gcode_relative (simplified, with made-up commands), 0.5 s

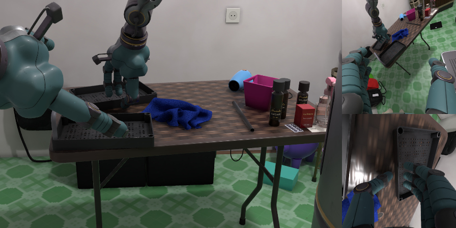R 976 -256 48, 42 -17 -89, 82 -35 45, 35, tips 0 -36 233, 37 27 234, 0 27 234, -37 28 234. L 605 216 263, 31 -83 -45, -90 -10 -43, 202, tips 0 120 232, 37 -117 234, 0 -117 234, -37 -117 234. Camera -8 657 511, 59 -71 -37, -77 -64 1

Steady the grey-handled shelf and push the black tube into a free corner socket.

T1 G91 G1 X-35.1 Y-18.1 Z66.2 A-0.3 B2.7 C6.1 S50.8
T1 M100 (thumb) 0.0 4.8 -1.1
T1 M100 (index) 0.0 3.7 0.0
T1 M100 (middle) 0.0 3.5 0.0
T1 M100 (ring) 0.0 3.4 0.0
T2 G91 G1 X0.0 Y0.1 Z-0.2
